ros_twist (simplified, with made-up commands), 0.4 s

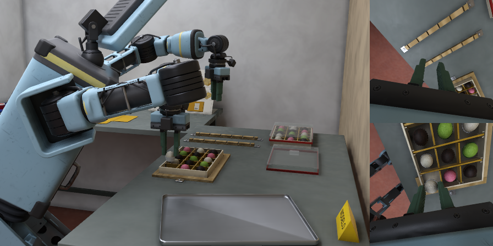R 365 -91 71, 0 0 -100, 91 -41 0, 27. L 590 304 172, 0 0 -100, 35 -94 0, 25. Base. Camera 221 -1430 458, 14 97 -22, 99 -14 1

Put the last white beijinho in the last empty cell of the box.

right_twist: {linear: {x: 0.001, y: -0.001, z: -0.015}, angular: {x: 0.00, y: 0.00, z: 0.00}}
right_gripper: {position: 0.027}
left_twist: {linear: {x: 0.000, y: 0.000, z: 0.000}, angular: {x: 0.00, y: 0.00, z: 0.00}}
left_gripper: {position: 0.025}
cmd_vel: {linear: {x: 0.000, y: 0.000}, angular: {z: 0.000}}
